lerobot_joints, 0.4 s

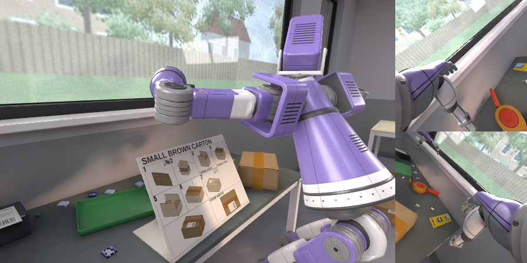R joints 88 87 -42 112 113 -58 -22, 470 -291 341, 18 19 -97, 68 68 26, 78, tips 15 0 125, 21 94 126, 4 94 126, -12 94 122. L joints 132 90 -90 120 79 -48 21, 511 326 343, 33 -9 -94, -91 24 -34, 96, tips 15 31 112, 21 -124 112, 4 -125 113, -12 -125 110. Torso joints 405. Base. Camera -405 751 477, 82 -52 -22, -53 -85 2
{"right_j1.pos": 88.0, "right_j2.pos": 86.7, "right_j3.pos": -42.3, "right_j4.pos": 112.4, "right_j5.pos": 113.3, "right_j6.pos": -57.7, "right_j7.pos": -22.0, "right_grip.pos": 82, "right_thumb_x.pos": 15.2, "right_thumb_y.pos": 0.2, "right_thumb_z.pos": 124.5, "right_index_x.pos": 21.1, "right_index_y.pos": 93.6, "right_index_z.pos": 125.6, "right_middle_x.pos": 4.4, "right_middle_y.pos": 93.6, "right_middle_z.pos": 125.6, "right_ring_x.pos": -12.2, "right_ring_y.pos": 93.9, "right_ring_z.pos": 121.7, "left_j1.pos": 132.2, "left_j2.pos": 89.7, "left_j3.pos": -89.8, "left_j4.pos": 120.0, "left_j5.pos": 79.1, "left_j6.pos": -47.5, "left_j7.pos": 21.4, "left_grip.pos": 100, "left_thumb_x.pos": 15.4, "left_thumb_y.pos": 30.7, "left_thumb_z.pos": 111.9, "left_index_x.pos": 21.1, "left_index_y.pos": -123.9, "left_index_z.pos": 111.9, "left_middle_x.pos": 4.1, "left_middle_y.pos": -124.7, "left_middle_z.pos": 113.3, "left_ring_x.pos": -12.3, "left_ring_y.pos": -124.9, "left_ring_z.pos": 109.7, "t1.pos": 405.4, "forward.pos": 0.0, "left.pos": 0.0, "turn_left.pos": 0.0}

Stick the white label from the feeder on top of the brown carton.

{"right_j1.pos": 88.0, "right_j2.pos": 86.6, "right_j3.pos": -42.3, "right_j4.pos": 112.5, "right_j5.pos": 113.2, "right_j6.pos": -57.7, "right_j7.pos": -21.8, "right_grip.pos": 82, "right_thumb_x.pos": 15.4, "right_thumb_y.pos": 0.3, "right_thumb_z.pos": 124.2, "right_index_x.pos": 21.1, "right_index_y.pos": 93.6, "right_index_z.pos": 125.5, "right_middle_x.pos": 4.4, "right_middle_y.pos": 93.4, "right_middle_z.pos": 125.5, "right_ring_x.pos": -12.3, "right_ring_y.pos": 94.0, "right_ring_z.pos": 121.7, "left_j1.pos": 132.2, "left_j2.pos": 89.6, "left_j3.pos": -89.8, "left_j4.pos": 119.8, "left_j5.pos": 79.2, "left_j6.pos": -47.4, "left_j7.pos": 21.3, "left_grip.pos": 100, "left_thumb_x.pos": 14.7, "left_thumb_y.pos": 31.3, "left_thumb_z.pos": 112.1, "left_index_x.pos": 21.2, "left_index_y.pos": -124.2, "left_index_z.pos": 111.9, "left_middle_x.pos": 4.0, "left_middle_y.pos": -124.9, "left_middle_z.pos": 113.3, "left_ring_x.pos": -12.3, "left_ring_y.pos": -125.0, "left_ring_z.pos": 109.7, "t1.pos": 405.4, "forward.pos": -15.5, "left.pos": 49.9, "turn_left.pos": 2.4}
